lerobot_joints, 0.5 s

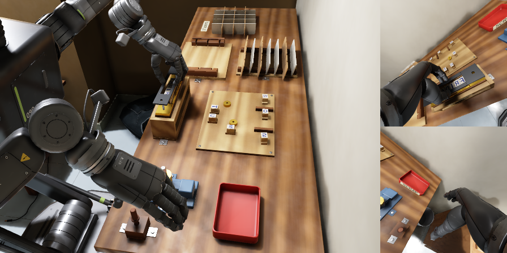R joints 103 66 -68 114 74 -87 46, 503 -296 993, 0 0 -100, 100 0 0, 96, tips 15 -12 123, 21 106 124, 4 106 125, -13 107 122, -28 104 102. L joints 134 56 -110 137 73 -77 83, 419 185 940, 0 0 -100, -100 -2 0, 26, tips 15 -25 124, 24 -65 125, 7 -68 125, -10 -43 56, -22 -42 51. Torso joints 184. Base. Camera 668 -618 1480, -18 73 -66, 98 19 -6
{"right_j1.pos": 102.5, "right_j2.pos": 65.7, "right_j3.pos": -68.1, "right_j4.pos": 114.0, "right_j5.pos": 74.1, "right_j6.pos": -87.1, "right_j7.pos": 46.1, "right_grip.pos": 100, "right_thumb_x.pos": 14.9, "right_thumb_y.pos": -12.0, "right_thumb_z.pos": 123.1, "right_index_x.pos": 21.1, "right_index_y.pos": 105.6, "right_index_z.pos": 124.2, "right_middle_x.pos": 3.9, "right_middle_y.pos": 106.3, "right_middle_z.pos": 125.3, "right_ring_x.pos": -12.5, "right_ring_y.pos": 106.7, "right_ring_z.pos": 121.6, "right_little_x.pos": -28.1, "right_little_y.pos": 104.4, "right_little_z.pos": 102.2, "left_j1.pos": 134.4, "left_j2.pos": 56.4, "left_j3.pos": -109.9, "left_j4.pos": 136.6, "left_j5.pos": 73.4, "left_j6.pos": -76.8, "left_j7.pos": 83.4, "left_grip.pos": 27, "left_thumb_x.pos": 14.7, "left_thumb_y.pos": -25.5, "left_thumb_z.pos": 123.9, "left_index_x.pos": 23.5, "left_index_y.pos": -65.3, "left_index_z.pos": 124.7, "left_middle_x.pos": 6.7, "left_middle_y.pos": -68.3, "left_middle_z.pos": 124.9, "left_ring_x.pos": -10.0, "left_ring_y.pos": -42.8, "left_ring_z.pos": 56.3, "left_little_x.pos": -22.2, "left_little_y.pos": -42.0, "left_little_z.pos": 51.0, "t1.pos": 184.2, "forward.pos": 0.0, "left.pos": 0.0, "turn_left.pos": 0.0}

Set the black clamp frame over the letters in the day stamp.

{"right_j1.pos": 102.5, "right_j2.pos": 65.7, "right_j3.pos": -68.1, "right_j4.pos": 114.0, "right_j5.pos": 74.1, "right_j6.pos": -87.1, "right_j7.pos": 46.1, "right_grip.pos": 100, "right_thumb_x.pos": 14.9, "right_thumb_y.pos": -12.0, "right_thumb_z.pos": 123.1, "right_index_x.pos": 21.1, "right_index_y.pos": 105.6, "right_index_z.pos": 124.2, "right_middle_x.pos": 3.9, "right_middle_y.pos": 106.3, "right_middle_z.pos": 125.3, "right_ring_x.pos": -12.6, "right_ring_y.pos": 106.7, "right_ring_z.pos": 121.6, "right_little_x.pos": -28.2, "right_little_y.pos": 104.3, "right_little_z.pos": 102.2, "left_j1.pos": 133.5, "left_j2.pos": 55.7, "left_j3.pos": -110.4, "left_j4.pos": 136.9, "left_j5.pos": 72.1, "left_j6.pos": -77.6, "left_j7.pos": 86.1, "left_grip.pos": 12, "left_thumb_x.pos": 16.0, "left_thumb_y.pos": -34.7, "left_thumb_z.pos": 122.0, "left_index_x.pos": 22.9, "left_index_y.pos": -62.5, "left_index_z.pos": 124.0, "left_middle_x.pos": 6.3, "left_middle_y.pos": -64.2, "left_middle_z.pos": 123.5, "left_ring_x.pos": -10.1, "left_ring_y.pos": -43.0, "left_ring_z.pos": 56.2, "left_little_x.pos": -21.4, "left_little_y.pos": -41.7, "left_little_z.pos": 51.2, "t1.pos": 184.2, "forward.pos": 0.1, "left.pos": 0.1, "turn_left.pos": 0.0}
